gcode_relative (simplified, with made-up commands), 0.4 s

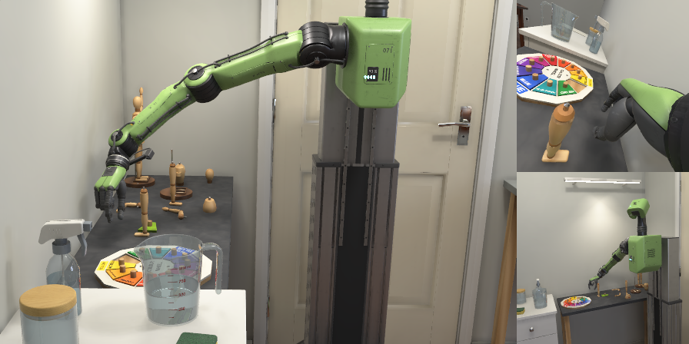R 212 -711 74, 21 9 -97, 92 -35 17, 21, tips 15 21 124, 15 73 126, 6 43 74, -10 40 66. Base. Camera 1864 -405 651, -96 5 -26, 4 100 2

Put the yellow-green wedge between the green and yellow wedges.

G91 G1 X-87.7 Y39.0 Z-7.9 A21.1 B0.2 C-11.2 S21.1
